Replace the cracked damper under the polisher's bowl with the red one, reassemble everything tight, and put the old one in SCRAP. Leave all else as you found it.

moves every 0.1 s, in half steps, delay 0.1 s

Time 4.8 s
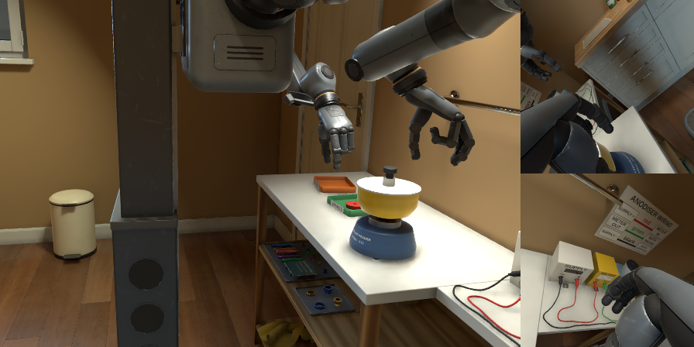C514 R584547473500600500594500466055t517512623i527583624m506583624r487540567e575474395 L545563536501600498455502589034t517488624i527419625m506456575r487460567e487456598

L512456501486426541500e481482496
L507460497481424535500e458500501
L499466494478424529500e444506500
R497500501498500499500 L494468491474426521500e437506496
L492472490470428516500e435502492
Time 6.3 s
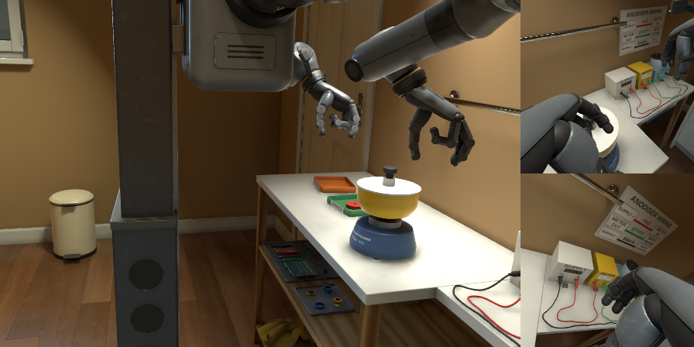C514 R584547473500600500594500466055t517512623i527583624m506583624r487540567e575474396 L545547532494584447400491497034t517488624i527419625m506456575r487460567e464453595

B500500501
B500500506
B500500513
B500500520
R499498502 B500500526
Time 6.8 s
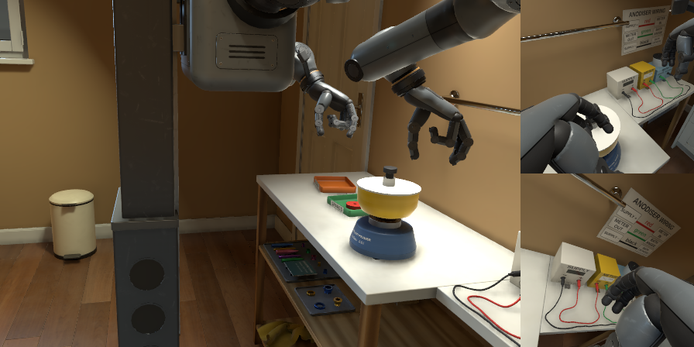C514 R584547475500600500595500468055t517512623i527583624m506583624r487540567e577474397 L543547533495584447401491495034t517488624i527419625m506456575r487460567e462453595

B500500532
R499500502 B500500538
R499500502 B500500544
B500500549
L499500502 B500500554
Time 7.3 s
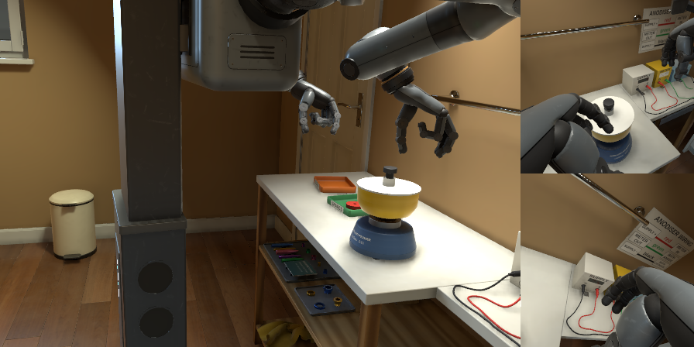C514 R582547491500600500598500482055t517512623i527583624m506583624r487540567e585474411 L534547542502584447402491481034t517488624i527419625m506456575r487460567e446453592

R499500502 B500500558
B500500563
L498498499500498500500 B500500567
R500500500500498500500 B500500571
L498500499 B500500574
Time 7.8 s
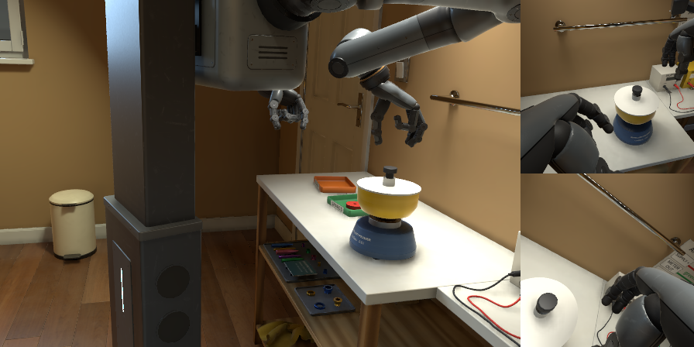C514 R574547516500600500600500505055t517512623i527583624m506583624r487540567e595474438 L515547554515584449410491458034t517488624i527419625m506456575r487460567e419453582

B500500578
B500500580
B500500582
B500500584
B500500585
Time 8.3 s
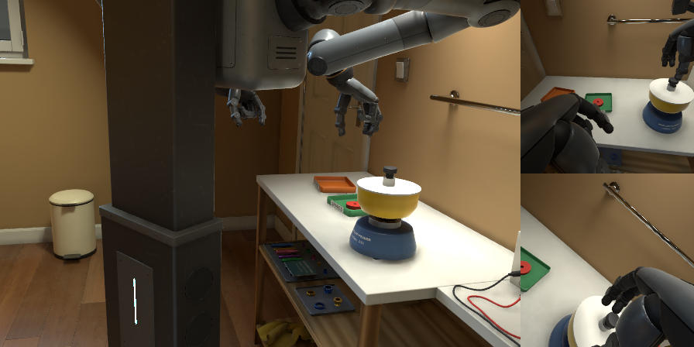C514 R553547546500600500592500538055t517512623i527583624m506583624r487540567e599474483 L484547563531584456428491431034t517488624i527419625m506456575r487460567e382453555

B500500585
B500500584
B500500584
B500500584
B500500583
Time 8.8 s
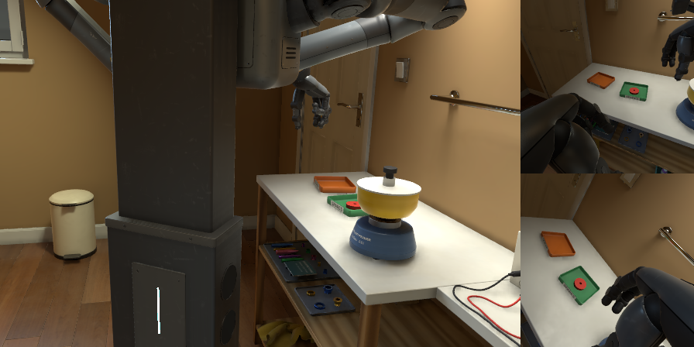C514 R528547565500600500578500563055t517512623i527583624m506583624r487540567e591474514 L457547562542584467451491413034t517488624i527419625m506456575r487460567e364453529

B500500580
B500500578
B500500575
B500500571
L500500500 B500500567
